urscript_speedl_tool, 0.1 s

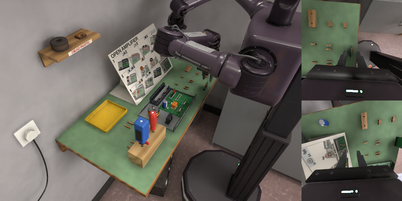R 128 671 1094, 0 100 0, 81 0 -59, 31. L 313 729 945, 16 96 25, 84 0 -54, 29. Base. Camera 804, 0 69 72, 100 1 0

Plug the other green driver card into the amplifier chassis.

speedl(in_tool([0.000, 0.000, 0.000, 0.00, 0.00, 0.00]), a=5) # right
rq_move(183) # right
speedl(in_tool([-0.005, -0.002, 0.020, 0.00, 0.00, 0.00]), a=5) # left
rq_move(187) # left
set_base([0.000, 0.000, 0.00])
